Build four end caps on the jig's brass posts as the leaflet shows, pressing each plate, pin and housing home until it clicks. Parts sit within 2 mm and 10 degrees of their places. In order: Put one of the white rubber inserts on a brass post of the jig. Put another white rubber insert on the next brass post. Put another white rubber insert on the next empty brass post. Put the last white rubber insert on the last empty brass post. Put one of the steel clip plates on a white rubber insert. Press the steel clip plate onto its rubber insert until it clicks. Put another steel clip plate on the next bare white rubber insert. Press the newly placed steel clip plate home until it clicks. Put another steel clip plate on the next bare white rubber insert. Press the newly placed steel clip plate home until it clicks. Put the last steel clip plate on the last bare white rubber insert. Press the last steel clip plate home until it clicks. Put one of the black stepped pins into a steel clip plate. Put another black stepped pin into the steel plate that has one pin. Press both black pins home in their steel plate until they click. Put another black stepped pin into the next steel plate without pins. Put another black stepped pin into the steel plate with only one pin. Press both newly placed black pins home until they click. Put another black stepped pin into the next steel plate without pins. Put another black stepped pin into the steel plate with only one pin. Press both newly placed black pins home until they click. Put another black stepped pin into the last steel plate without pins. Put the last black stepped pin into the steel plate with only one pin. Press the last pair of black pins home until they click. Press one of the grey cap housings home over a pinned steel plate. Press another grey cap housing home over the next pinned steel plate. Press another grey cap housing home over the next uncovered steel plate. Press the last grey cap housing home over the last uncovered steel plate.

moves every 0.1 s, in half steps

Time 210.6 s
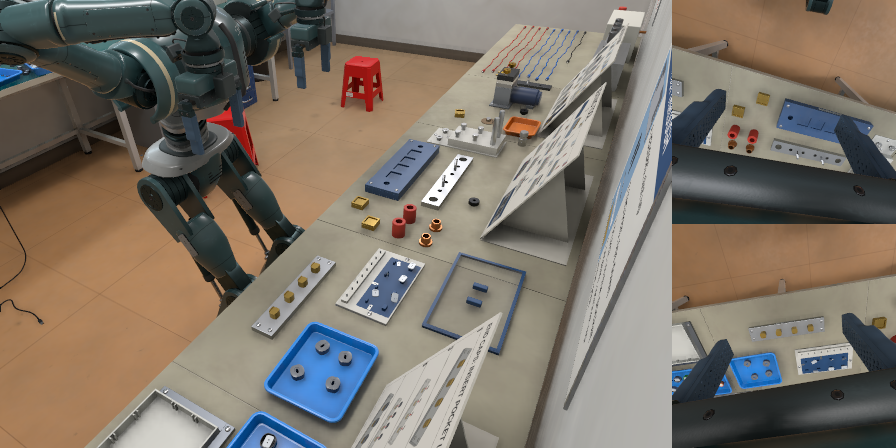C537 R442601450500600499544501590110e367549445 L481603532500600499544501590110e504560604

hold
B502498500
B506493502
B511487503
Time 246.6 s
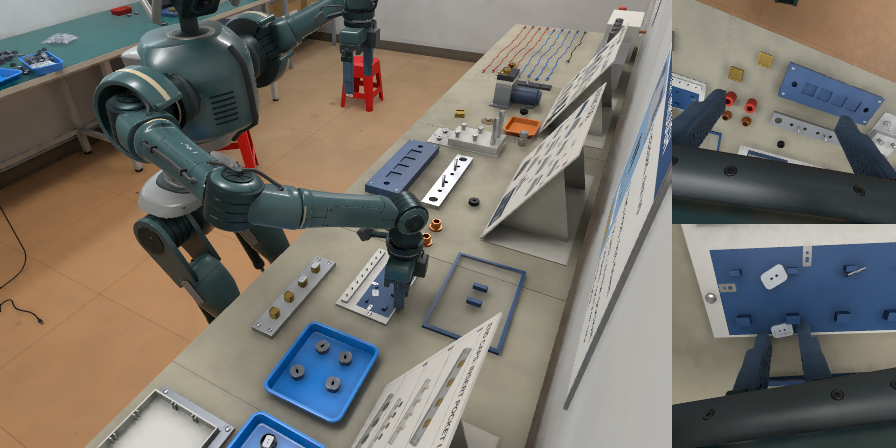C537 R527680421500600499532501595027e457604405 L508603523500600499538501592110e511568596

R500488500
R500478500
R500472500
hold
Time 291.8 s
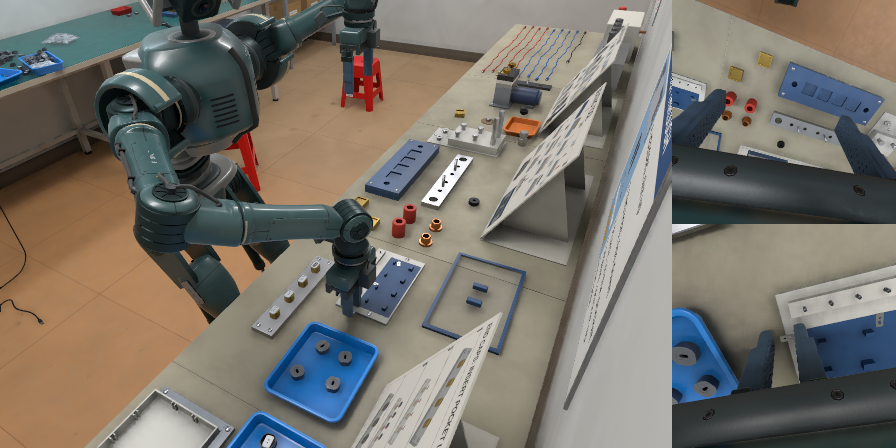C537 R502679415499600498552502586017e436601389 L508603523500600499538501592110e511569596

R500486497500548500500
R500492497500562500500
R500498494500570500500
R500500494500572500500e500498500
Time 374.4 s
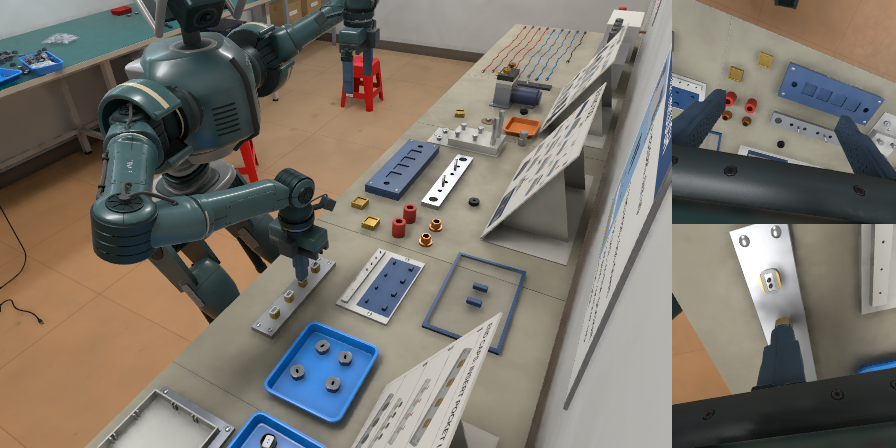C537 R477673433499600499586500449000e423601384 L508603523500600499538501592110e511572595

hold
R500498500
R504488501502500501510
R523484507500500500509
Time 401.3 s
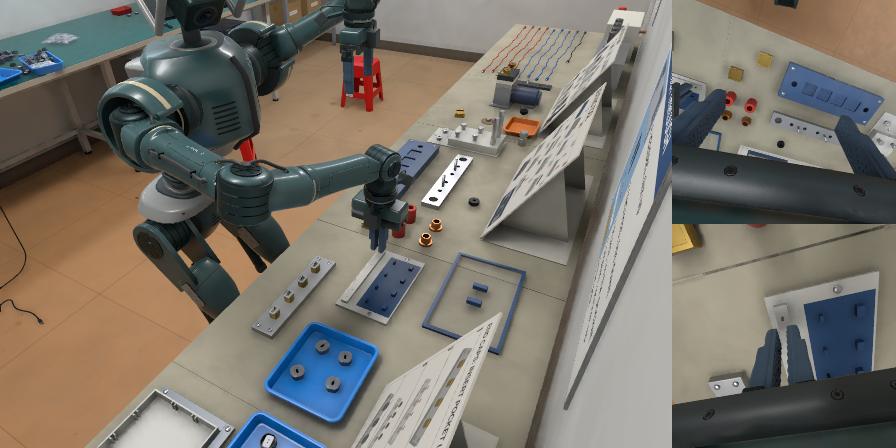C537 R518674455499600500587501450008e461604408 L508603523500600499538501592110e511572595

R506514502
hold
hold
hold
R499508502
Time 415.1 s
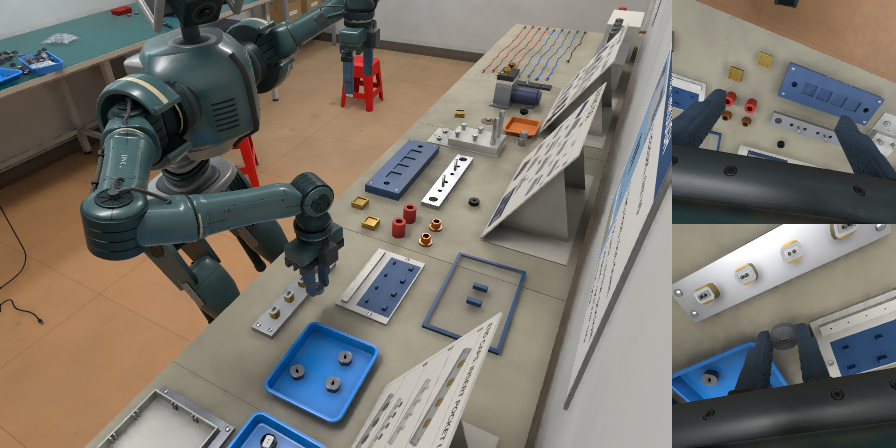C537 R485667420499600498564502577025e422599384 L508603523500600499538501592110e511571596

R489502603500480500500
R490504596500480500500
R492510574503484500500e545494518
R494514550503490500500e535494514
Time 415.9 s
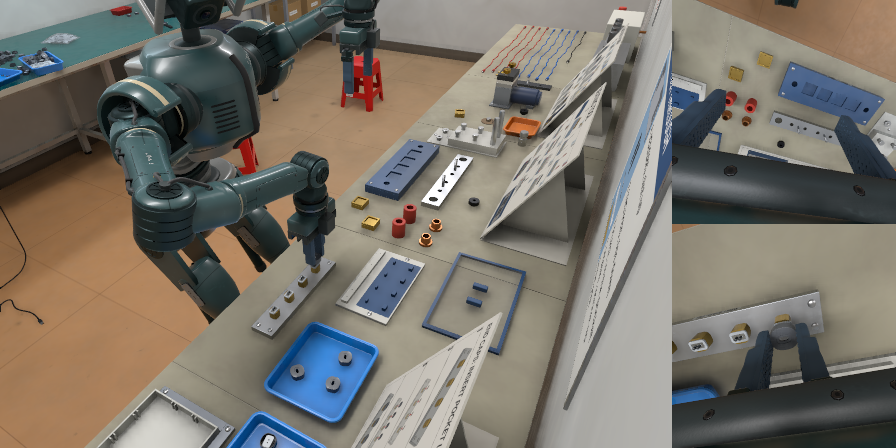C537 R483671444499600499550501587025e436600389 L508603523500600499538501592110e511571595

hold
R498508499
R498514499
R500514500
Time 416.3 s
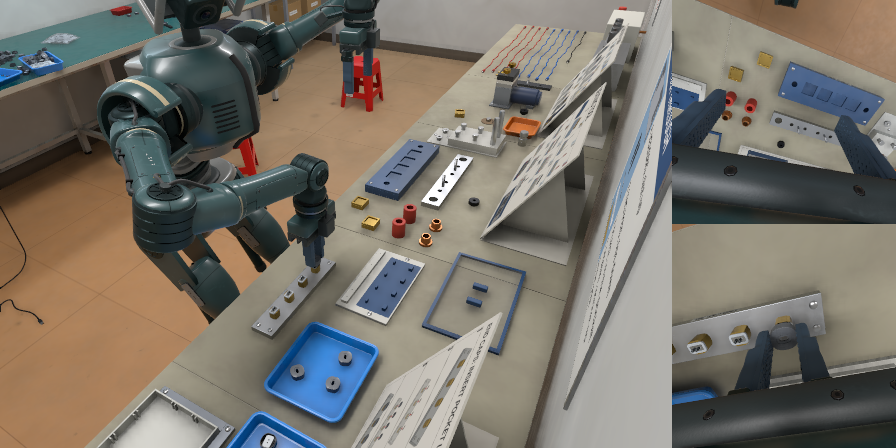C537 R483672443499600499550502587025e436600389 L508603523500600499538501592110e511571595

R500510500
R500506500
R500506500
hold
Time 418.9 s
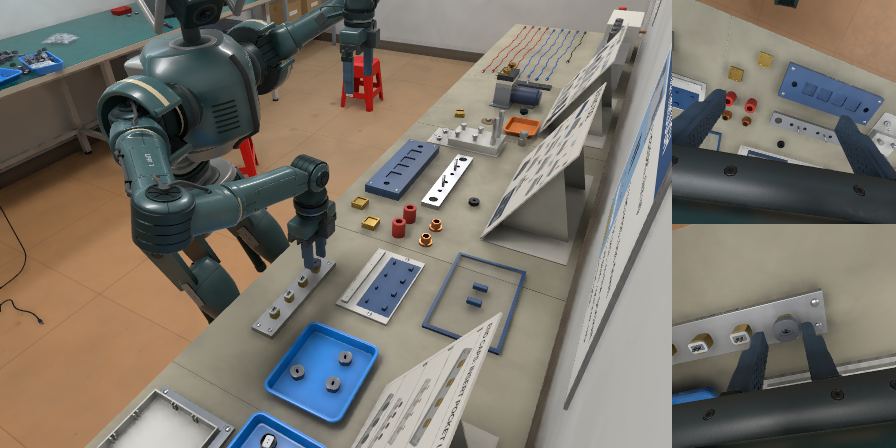C537 R483671442499600499552501585035e434600388 L508603523500600499538501592110e511571595

R511484428500518500500
R515492402500524500500
R516496391500528500500
R518496389500530500500
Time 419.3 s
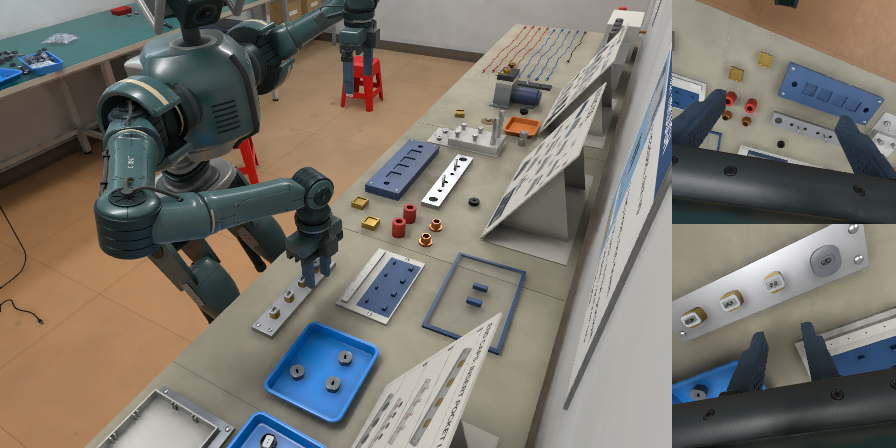C537 R486669422499600499566501575035e424599384 L508603523500600499538501592110e511571595

R518498392500530500500
R518502392498528499500e477494493 Le498500499
R516504391498528499500
R518502389500530500500
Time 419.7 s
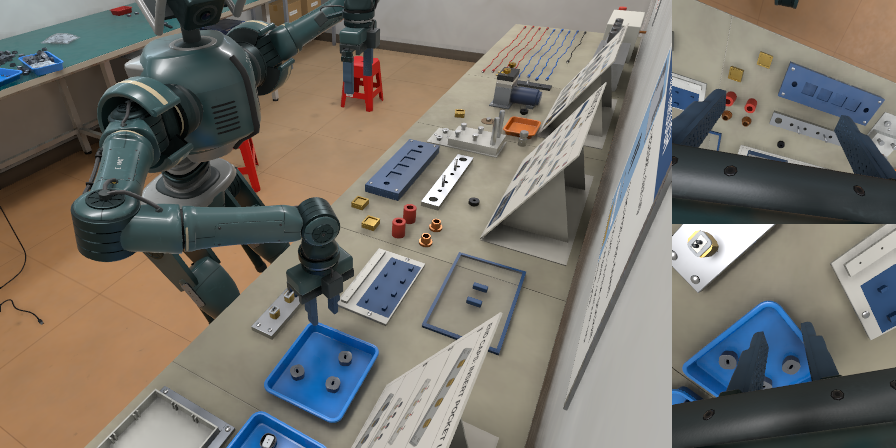C537 R489669398499600500581501559035e418599382 L508604523500600499538501592110e511571595

R516506391499528502500
R516512398497526500500
R512522427498520499500
R508530457498512499500
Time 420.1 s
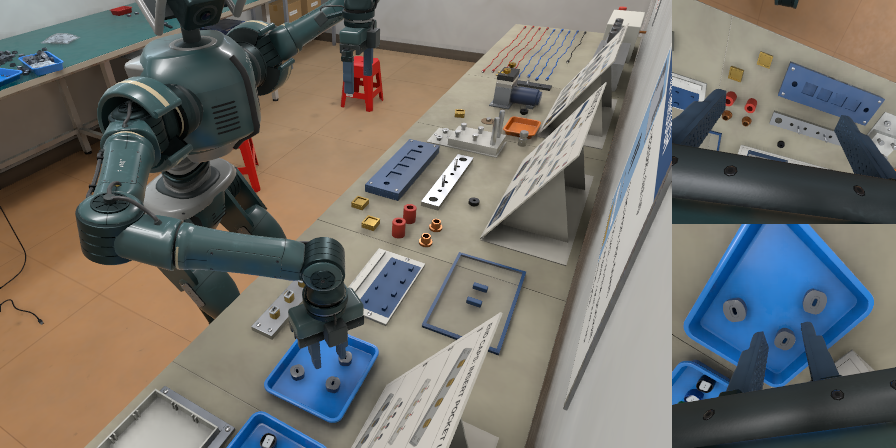C537 R492671377499600500591501542035e419601383 L508603523500600499538501592110e511571595

R503526481
R501516496
R502508501500500500500
hold
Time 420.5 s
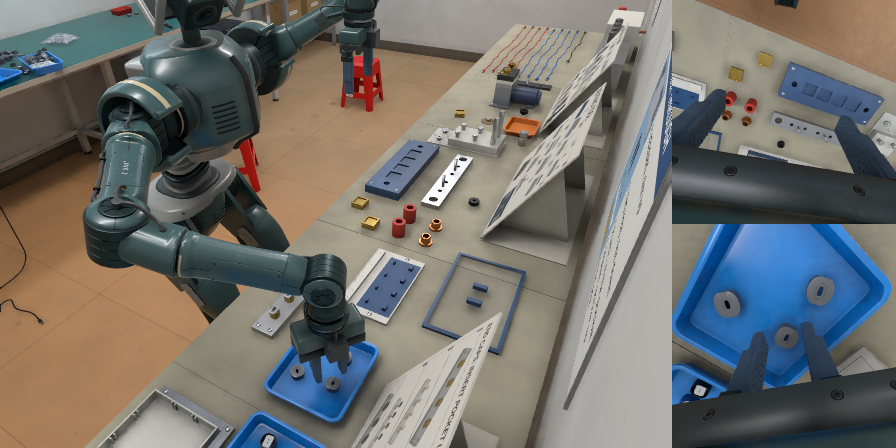C537 R492676374499600499592501540035e421602383 L508603523500600499538501592110e511571595

hold
hold
hold
R500488500
R500476500500498500500
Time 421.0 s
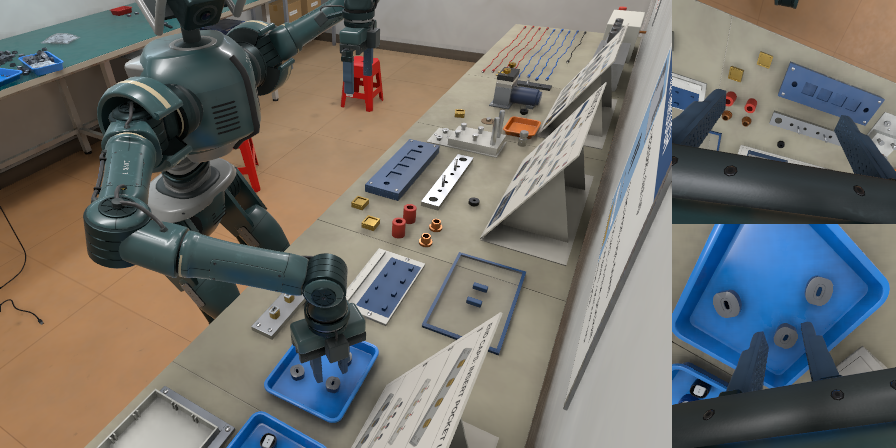C537 R492675374499600499592501540035e420602383 L508603523500600499538501592110e511571595

R500470500500488500500
R500472497500474500500
R501480496500458500500
R502490494500444500500
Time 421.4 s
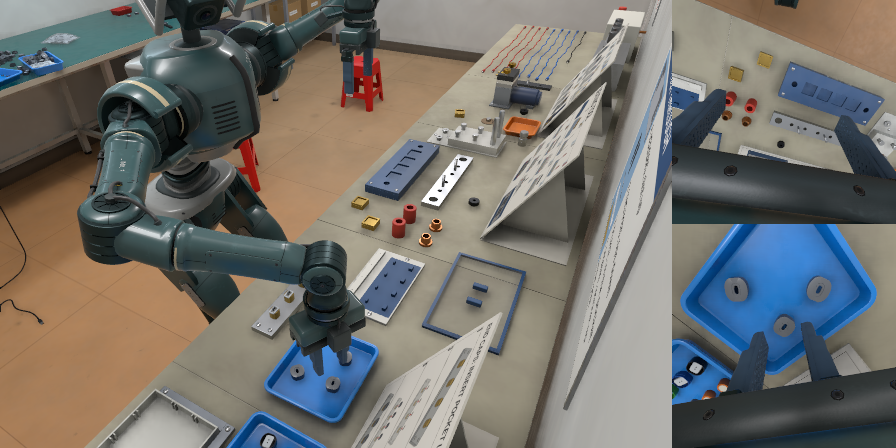C537 R492669374499600499582501557035e420600383 L508603523500600499538501592110e511571595

R502498494500438500500
R501502493500438500500e504494501
R502506494500438500500 Le501502498
R502514494500440500500e507502501
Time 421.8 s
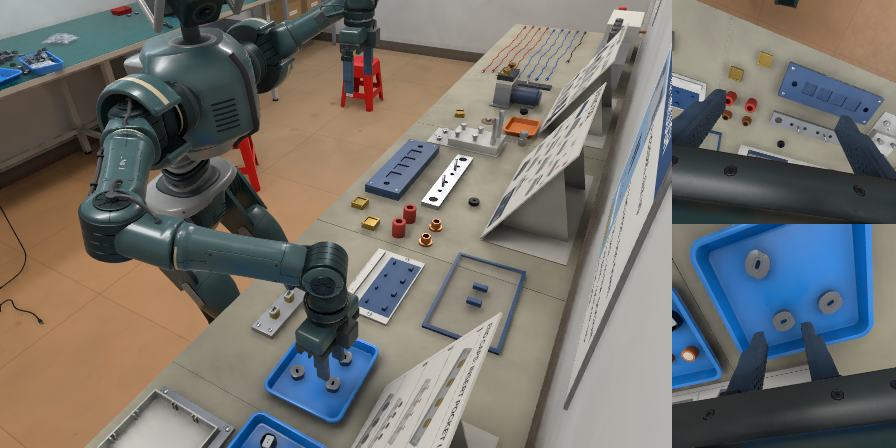C537 R493669373499600499547501588035e420600383 L508603523500600499538501592110e511571596

R501524496500458500500
R503528497500476500500
R500528500
R500516500
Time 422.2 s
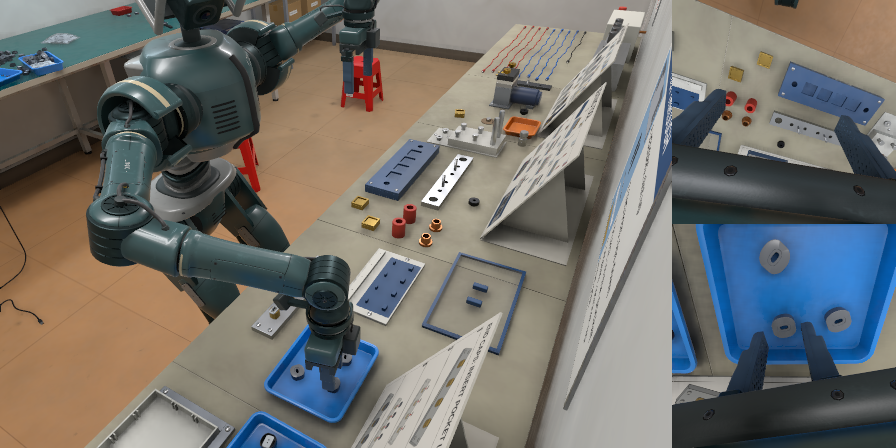C537 R493675372499600500527501596035e422602383 L508603523500600499538501592110e511571595

hold
R500502500
hold
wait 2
R500506500498502499500
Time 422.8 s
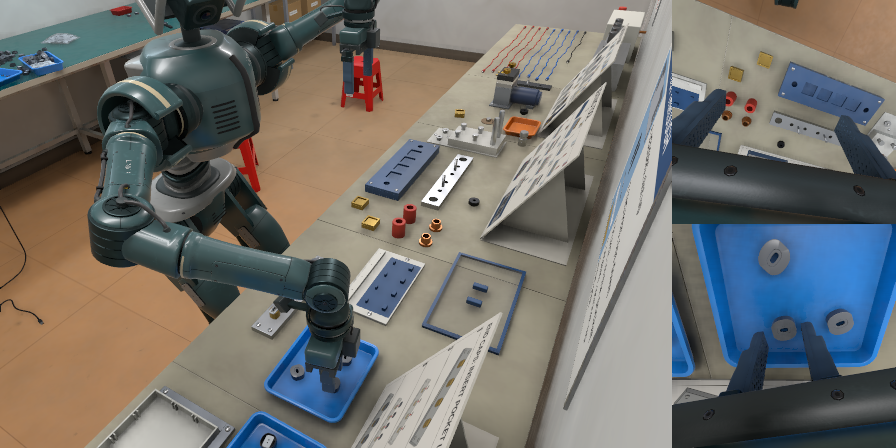C537 R493676372499600499527501596035e422602384 L508603523500600499538501592110e511571595

R500514500498504499500
R498518499
R500516500
R500512500
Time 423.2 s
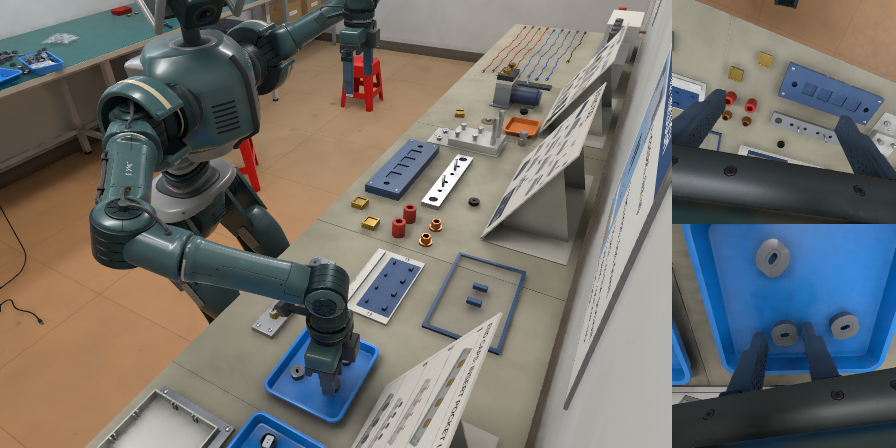C537 R493679372499600499529501596035e422603384 L508603523500600499538501592110e511571595

R500510500
hold
hold
R500500500500500500475
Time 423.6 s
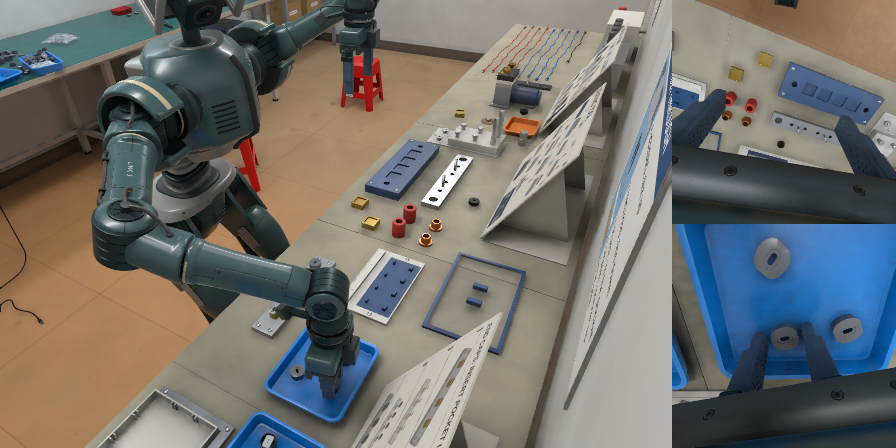C537 R493680372499600499529501596035e422604384 L508603523500600499538501592110e511571595

hold
hold
hold
hold
hold
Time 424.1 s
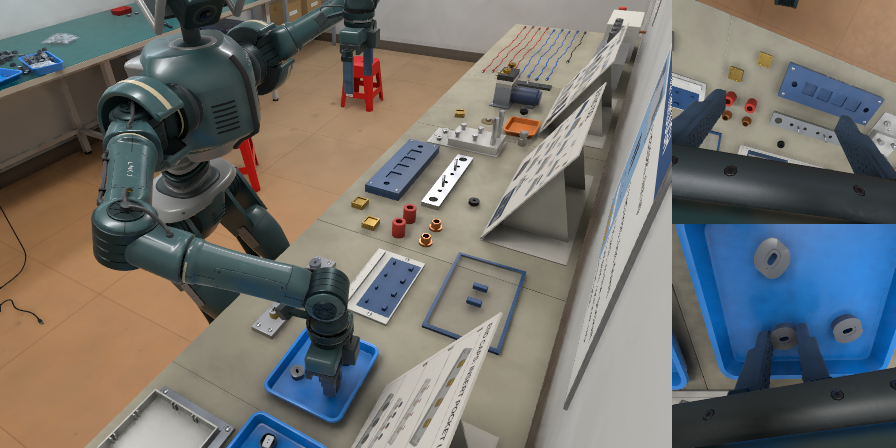C537 R493680372499600499529501596025e422604384 L508603523500600499538501592110e511571595

R500482500
R500464503
R498454509500502500500
R494456519
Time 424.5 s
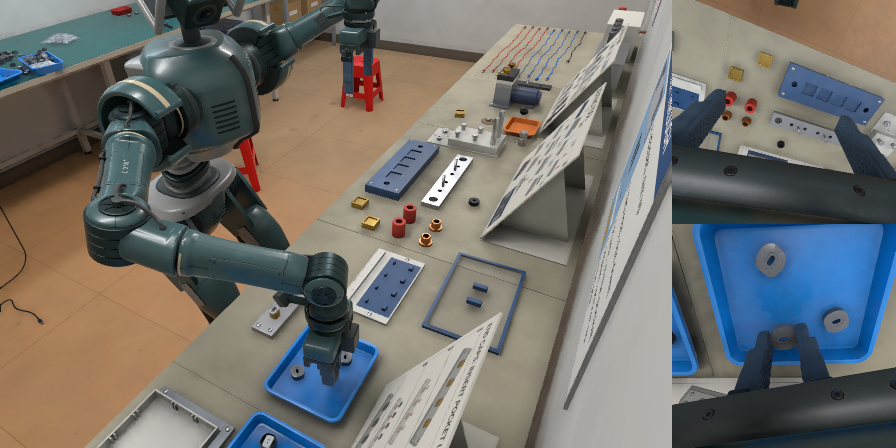C537 R493674373499600499529502596025e421602383 L508603523500600499538501592110e511571595

R487464549500506500500
R477474580500508500500
R471484596499510502500
R470492600502512501500
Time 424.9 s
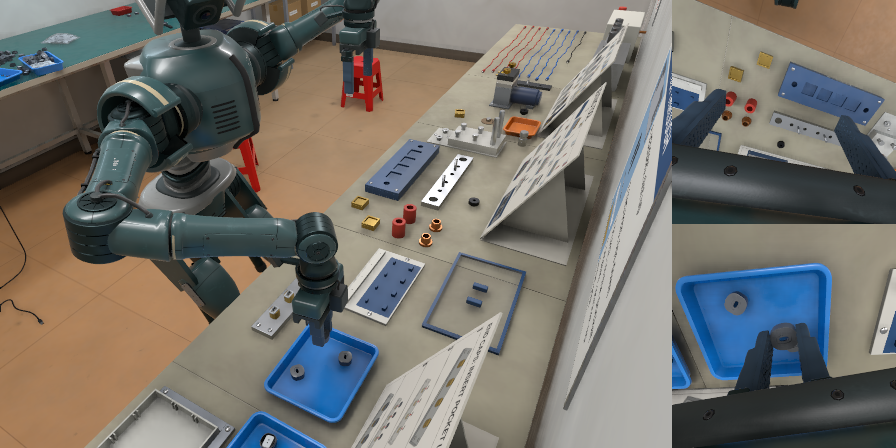C537 R488667391499600498536502593025e416599382 L508603523500600499538501592110e511571595

R470496600502512501500
R470498600502510501500e502492501
R472500602502510501500
R472502602502510501500
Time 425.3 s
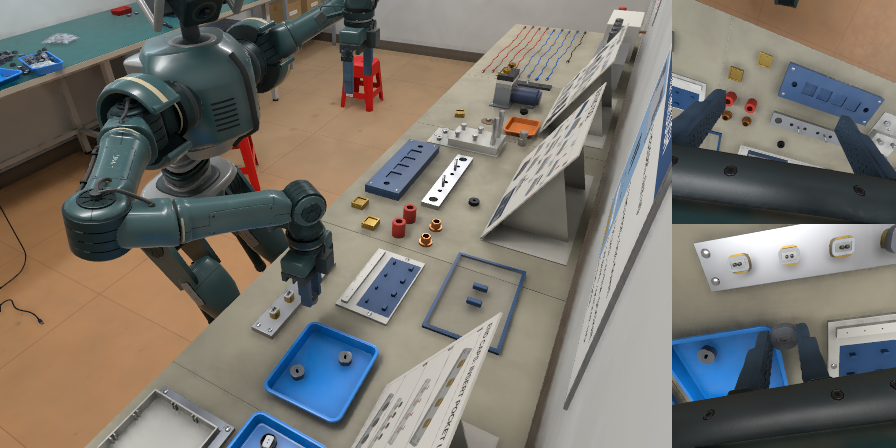C537 R482667413499600498543502590025e416598382 L508603523500600499538501592110e511570596

R471504599502510501500
R473506590500510500500
R479510571500508500500
R487514547502506501500
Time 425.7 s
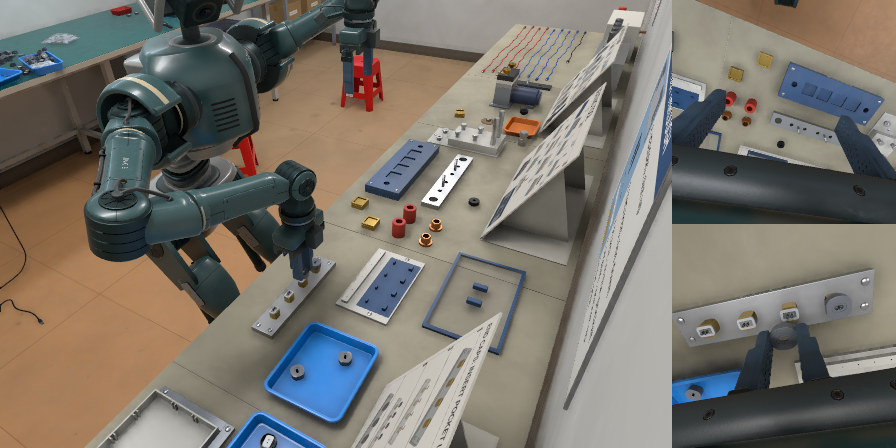C537 R477669431499600498549503587025e422600383 L508604523500600499538501592110e511571596

R493516523e512500502
R498512509
R502506501
hold
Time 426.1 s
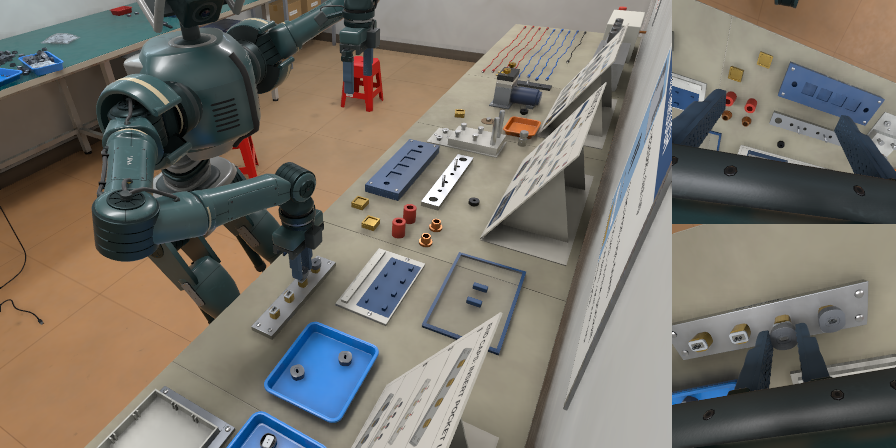C537 R477671433499600498550502587025e424600384 L508603523500600499538501592110e511571596

hold
hold
R498506499501500498500
R498512499
R498512499
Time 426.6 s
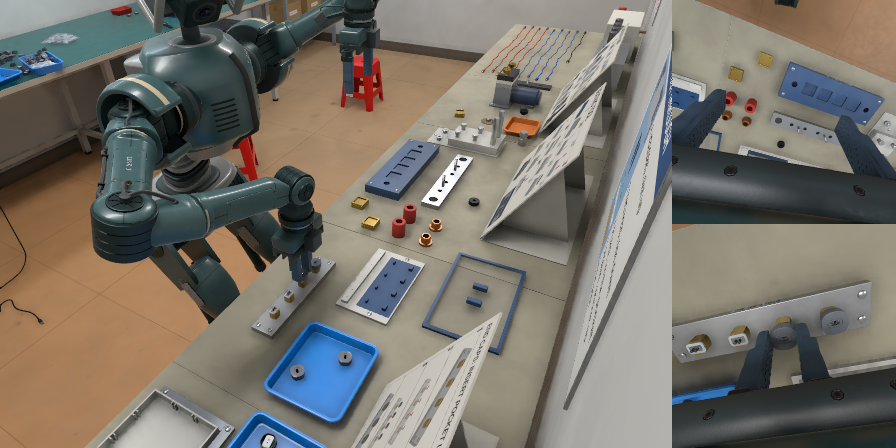C537 R477672433499600499550501587025e423601384 L508603523500600499538501592110e511571596

R500508500
R500506500
R500506500
R500506500
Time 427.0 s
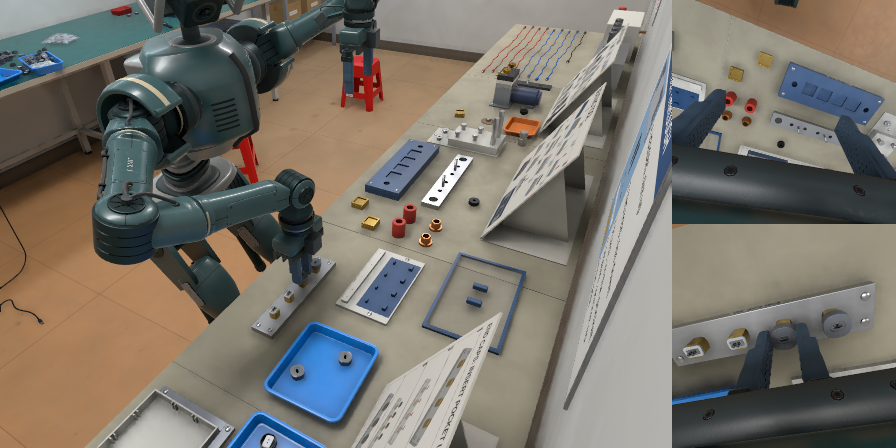C537 R477674433499600499550501587025e423601384 L508603523500600499538501592110e511571596

R500504500
R500502500
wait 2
R500504500
R500508500
R500510500
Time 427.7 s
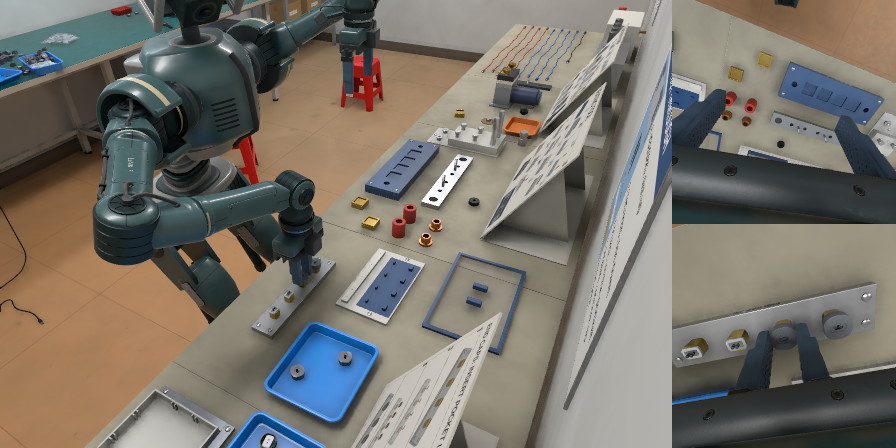C537 R477674433499600499550501587025e423602384 L508603523500600499538501592110e511571596

R500512500
R500512500
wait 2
R500506500
R500502500
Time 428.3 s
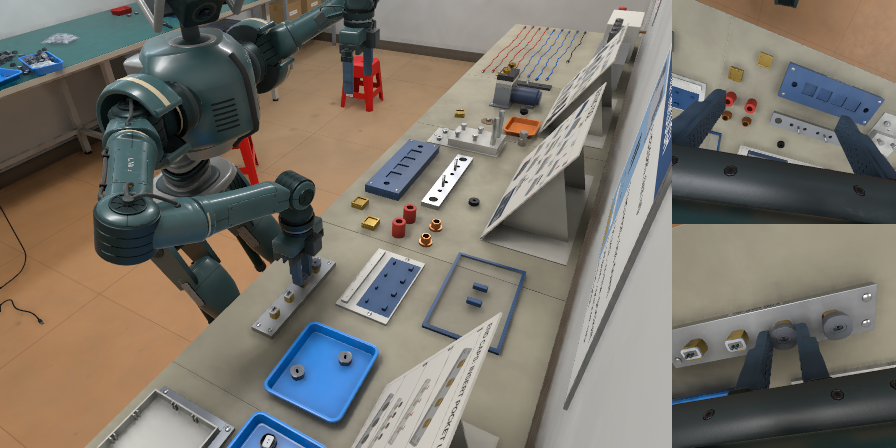C537 R477675433499600499550501587025e424602384 L508604523500600499538501592110e511571596

hold
R500502500500502500510
hold
hold
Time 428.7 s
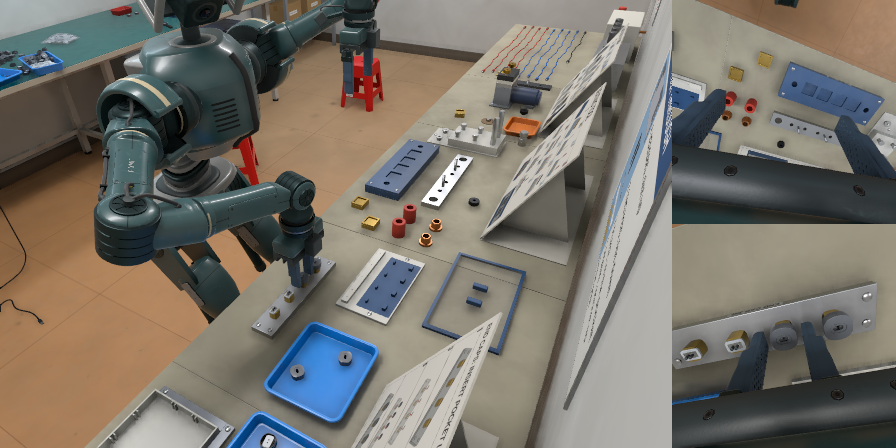C537 R477675433499600499551501586035e424602384 L508603523500600499538501592110e511571596

hold
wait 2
R500488500
R500476497
R500474482498504499500
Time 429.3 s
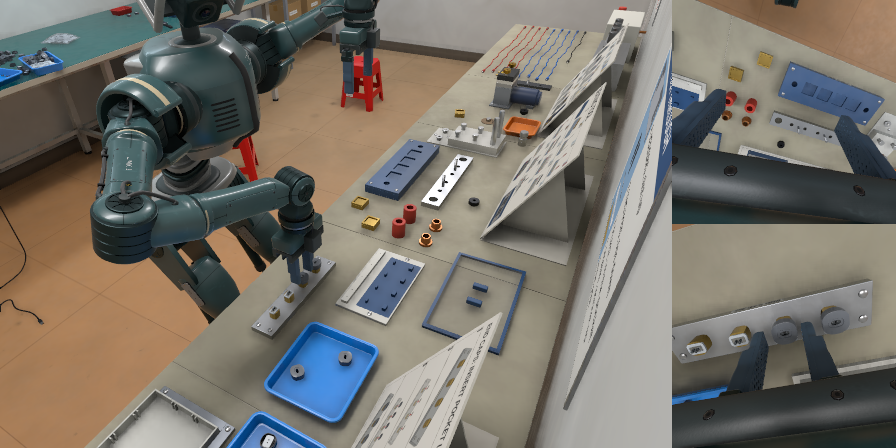C537 R477672432499600499551501586035e423601384 L508603523500600499538501592110e511571596

R500478460500510500500
R501484430500520500500
R505490405500528500500
R505496395500530500500
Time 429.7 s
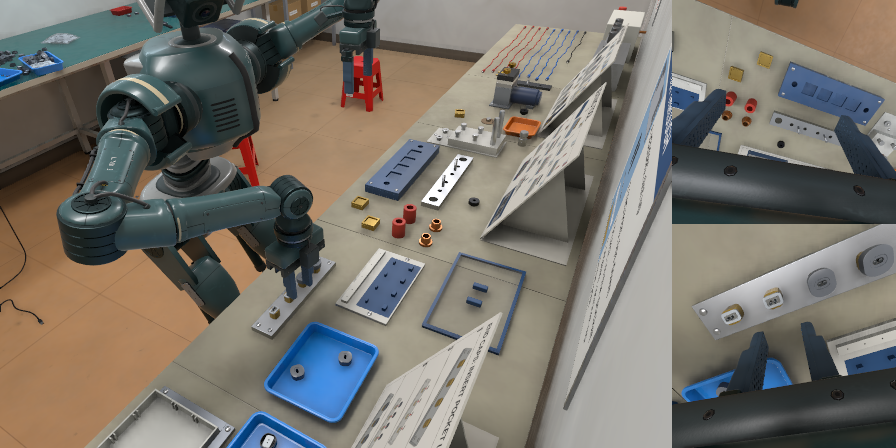C537 R477668415499600499565501576035e413599382 L508603523500600499538501592110e511571596

R505500392500530500500
R504502393500530500500
R504502393500530500500e474494496
R504506396500530500500e486492498
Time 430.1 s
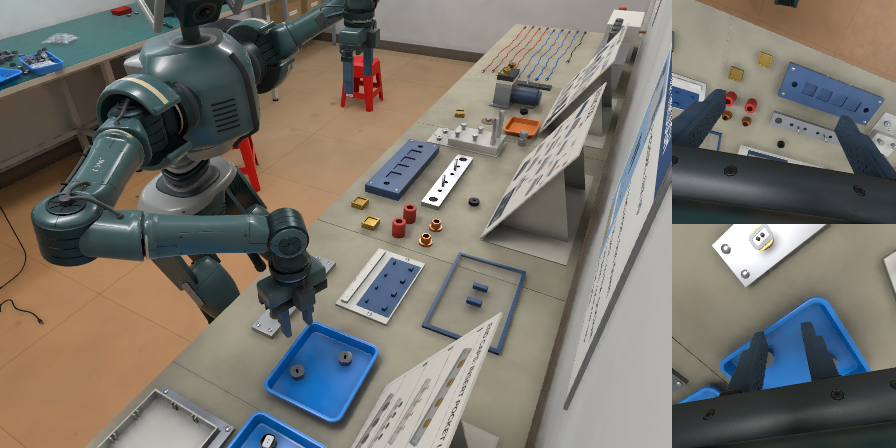C537 R477669391499600500580501560035e405599381 L508603523500600499538501592110e511571596

R505512402497528500500
R503524429497520500500
R501530459500512500500
R500526482500506500500
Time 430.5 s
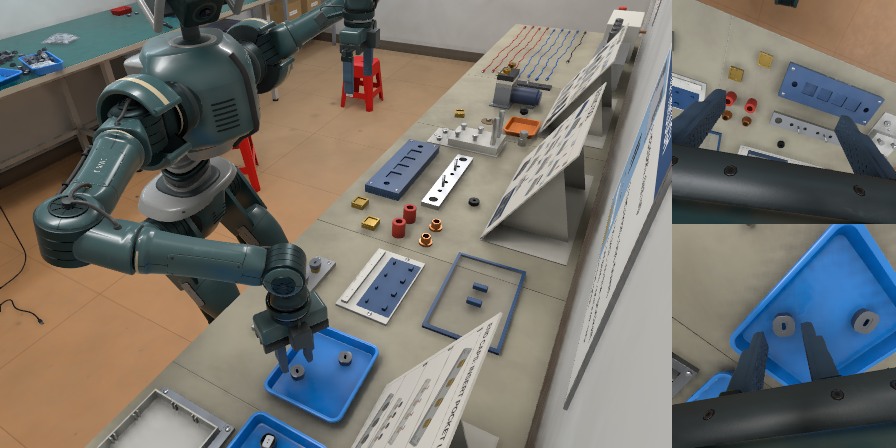C537 R477674378498600500588501548035e405600381 L508603523500600499538501592110e511571596

R501516496
hold
hold
hold
hold
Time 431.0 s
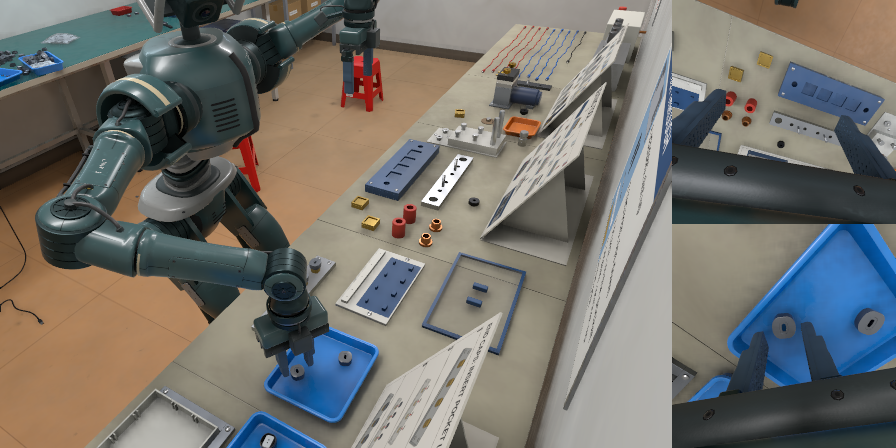C537 R477675378499600499588501548035e406600381 L508603523500600499538501592110e511571596

R500508500500498500500
R500516500500496500500
R499518502
R502516501
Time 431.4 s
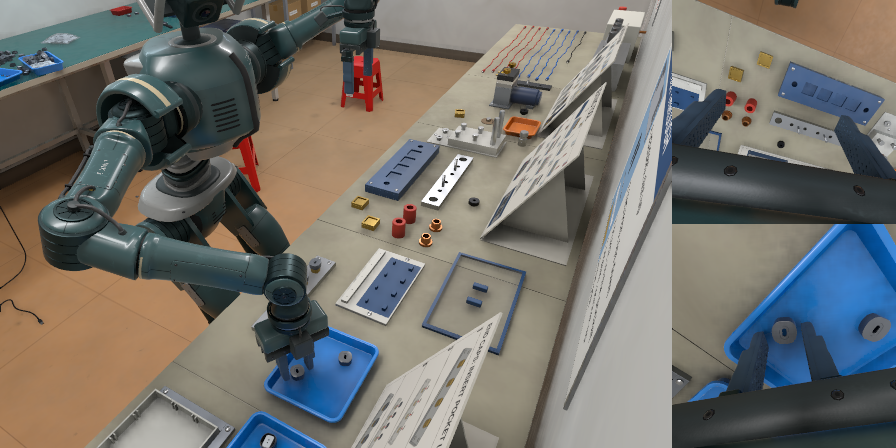C537 R477678378499600499587502549035e406601381 L508603523500600499538501592110e511571596

R502512501
R500510500
hold
hold
